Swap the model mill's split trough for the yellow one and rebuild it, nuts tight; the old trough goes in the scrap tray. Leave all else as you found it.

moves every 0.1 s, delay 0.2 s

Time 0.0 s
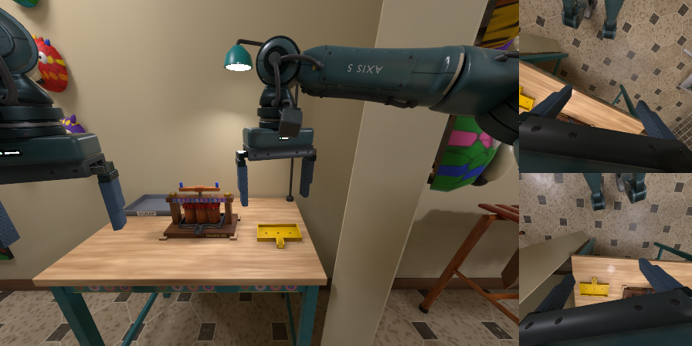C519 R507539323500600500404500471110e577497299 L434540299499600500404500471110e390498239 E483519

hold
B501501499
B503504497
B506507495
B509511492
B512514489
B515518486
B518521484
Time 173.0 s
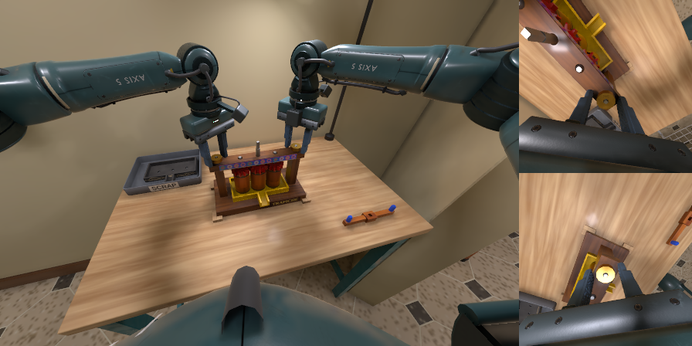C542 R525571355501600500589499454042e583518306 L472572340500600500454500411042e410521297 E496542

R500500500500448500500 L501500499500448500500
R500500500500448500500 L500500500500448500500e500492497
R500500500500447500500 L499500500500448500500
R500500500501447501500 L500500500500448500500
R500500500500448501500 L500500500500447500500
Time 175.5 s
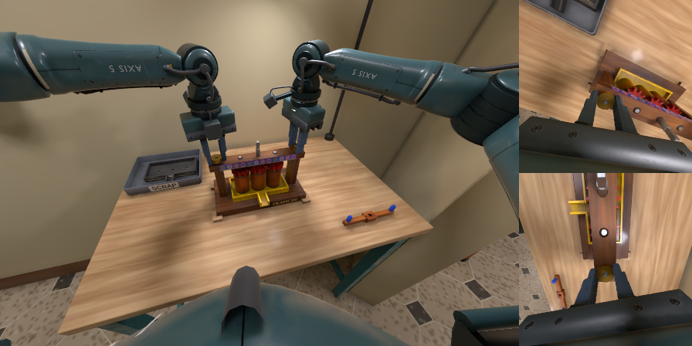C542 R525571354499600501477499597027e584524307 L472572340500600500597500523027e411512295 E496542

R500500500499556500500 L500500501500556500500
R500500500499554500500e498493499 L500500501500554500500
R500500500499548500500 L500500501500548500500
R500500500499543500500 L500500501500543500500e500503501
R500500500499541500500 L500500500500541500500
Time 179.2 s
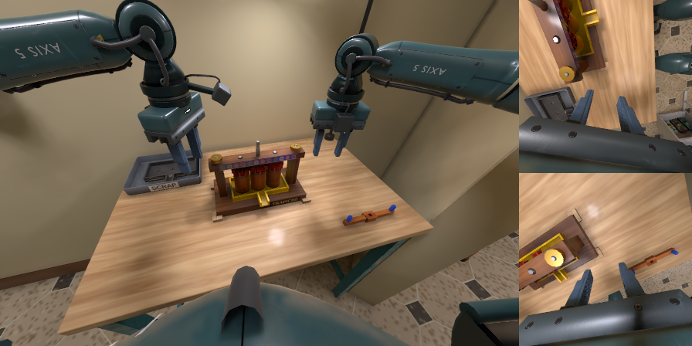C542 R547570341500600500599500514046e607521293 L463558318500600501490501400042e394512284 E496542

R531523481500452500500 L495496486500485500500
R531523481500452500500 L497497491500491500500
R532523481500451500500 L498499495499495500500
R531523481499452500500
R529521483499455500500e517511472
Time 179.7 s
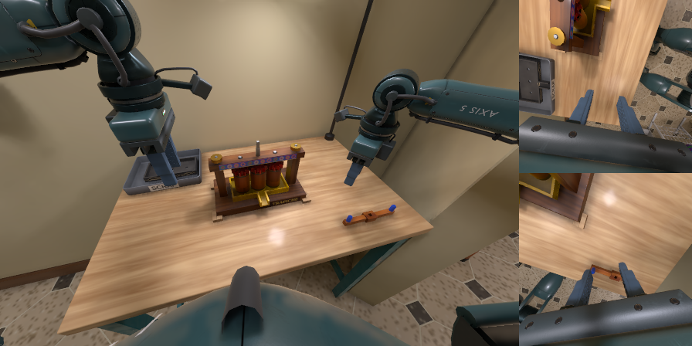C542 R565582331500600501551499586046e621531278 L459556309500600500523500403042e390511279 E496542

R526519485500460500500e515508472
R519519488500469500500
R513519491500479500500
R507516496500489500500
R502512499
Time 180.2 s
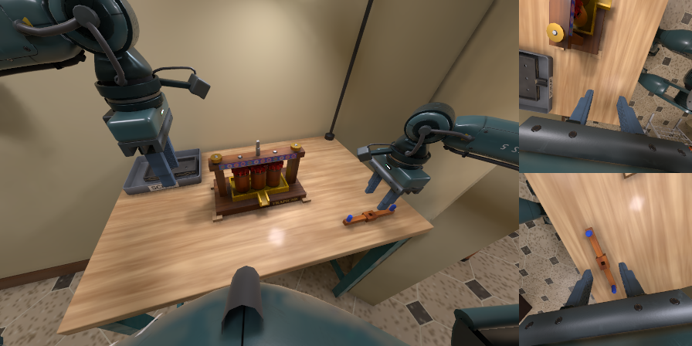C542 R578593323500600500482499598046e628536265 L459555309500600499524499403042e390511279 E496542

R500506500
R500502500
hold
hold
R500507500
R500515500
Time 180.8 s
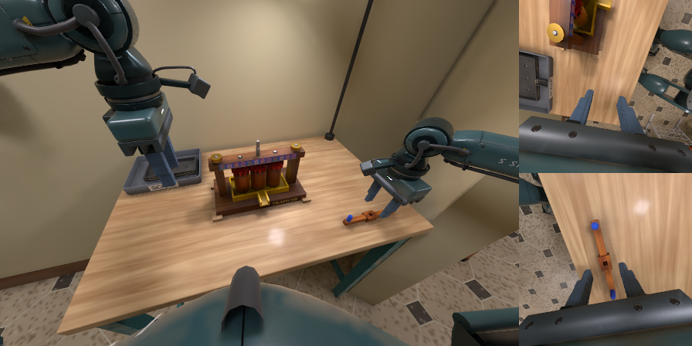C542 R579597322500600500476499597046e628537265 L459555309500600500523499403042e390511279 E496542

R500521500
R499523500
R500519500
R500513500
R500506500
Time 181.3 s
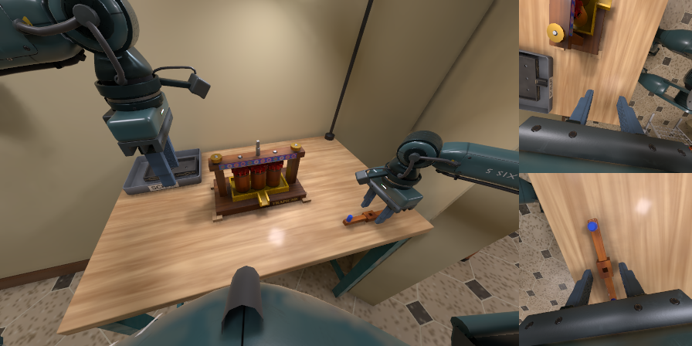C542 R579607322500600500476500597046e628539266 L459555309500600500523499403042e390511279 E496542

hold
hold
R500500500500500500470
hold
hold
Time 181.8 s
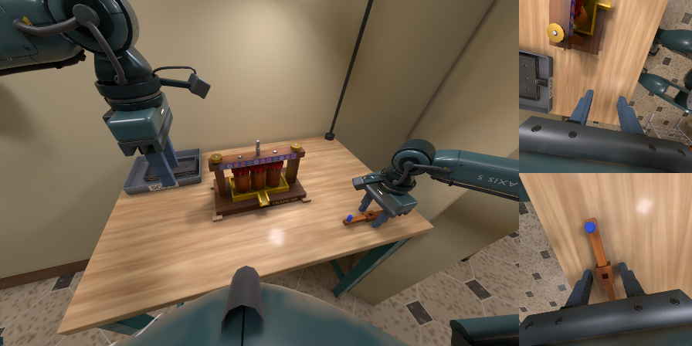C542 R579609322500600501476499597041e628539266 L459555309500600500523499403042e390511279 E496542

hold
hold
hold
hold
R500500500500500500490
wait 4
R500492500
R498483501
